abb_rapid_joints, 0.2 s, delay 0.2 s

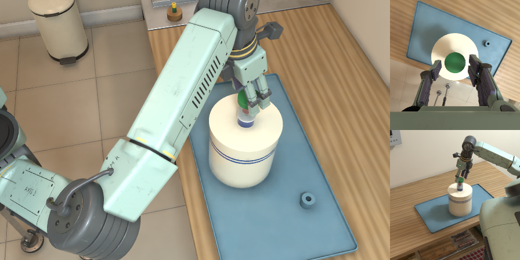R joints 31 117 -64 92 -67 99 27, 681 210 266, 18 17 -97, 70 -72 1, 59. Torso joints 578. Camera 691 -310 853, -13 57 -81, 98 21 -1
MoveAbsJ [31.2,117.1,-64.4,91.8,-66.9,99.2,26.8], vmax, fine, tool0;
g_MoveTo 59.5;
Set_torso [578.4];

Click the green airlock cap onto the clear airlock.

MoveAbsJ [37.0,115.5,-54.4,100.9,-70.8,98.0,36.2], vmax, fine, tool0;
g_MoveTo 94.8;
Set_torso [579.3];
